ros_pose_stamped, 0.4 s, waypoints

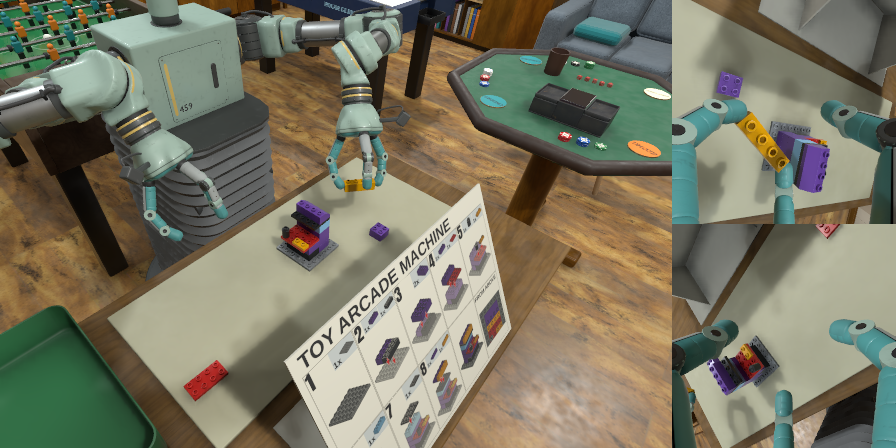R 476 -256 186, 57 12 -82, -80 -17 -58, 87, tips 0 -52 147, 45 25 146, -44 25 147. L 588 37 156, 45 -36 -82, 63 -52 57, 72, tips 0 44 146, 38 -22 147, -38 -22 147. Base. Camera 957 -500 656, -45 56 -69, 75 66 5
right_pose: {position: {x: 0.4758, y: -0.2562, z: 0.1856}, orientation: {x: -0.741, y: 0.599, z: -0.191, w: 0.235}}
right_gripper: {position: 0.0867}
right_thumb: {thumb_x: 0.0000, thumb_y: -0.0515, thumb_z: 0.1467}
right_index: {index_x: 0.0446, index_y: 0.0255, index_z: 0.1465}
right_middle: {middle_x: -0.0443, middle_y: 0.0254, middle_z: 0.1467}
left_pose: {position: {x: 0.5876, y: 0.0371, z: 0.1559}, orientation: {x: 0.861, y: 0.410, z: 0.133, w: 0.270}}
left_gripper: {position: 0.0721}
left_thumb: {thumb_x: 0.0000, thumb_y: 0.0437, thumb_z: 0.1463}
left_index: {index_x: 0.0381, index_y: -0.0220, index_z: 0.1469}
left_middle: {middle_x: -0.0385, middle_y: -0.0222, middle_z: 0.1469}
base: {forward: 0.0000, left: 0.0000, turn_left: 0.000}

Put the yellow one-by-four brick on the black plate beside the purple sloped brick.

right_pose: {position: {x: 0.4763, y: -0.2564, z: 0.1853}, orientation: {x: -0.741, y: 0.600, z: -0.192, w: 0.234}}
right_gripper: {position: 0.0869}
right_thumb: {thumb_x: 0.0000, thumb_y: -0.0518, thumb_z: 0.1467}
right_index: {index_x: 0.0448, index_y: 0.0255, index_z: 0.1464}
right_middle: {middle_x: -0.0441, middle_y: 0.0262, middle_z: 0.1467}
left_pose: {position: {x: 0.5691, y: -0.0136, z: 0.1660}, orientation: {x: 0.917, y: 0.260, z: 0.082, w: 0.291}}
left_gripper: {position: 0.0572}
left_thumb: {thumb_x: 0.0000, thumb_y: 0.0439, thumb_z: 0.1463}
left_index: {index_x: 0.0346, index_y: -0.0214, index_z: 0.1467}
left_middle: {middle_x: -0.0344, middle_y: -0.0212, middle_z: 0.1468}
base: {forward: -0.0001, left: -0.0002, turn_left: 0.000}
